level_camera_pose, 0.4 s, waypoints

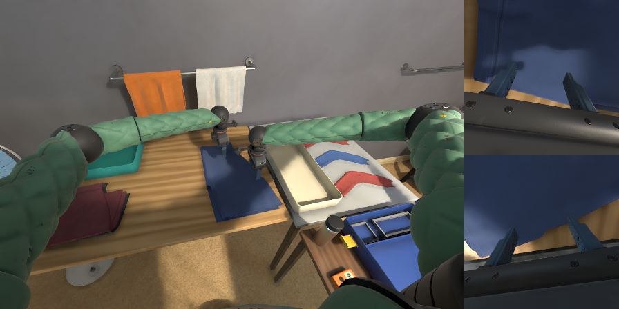R 109 644 564, 0 100 0, -24 0 97, 80. L -57 620 689, 0 100 1, 34 1 -94, 74. Base. Camera 1492, 0 69 72, 100 0 0
R527661391500600500476500597080 L486655422500600501534501406074 B500500500

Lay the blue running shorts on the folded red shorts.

R527661394501600500478500597068 L479656406500600500527500404065
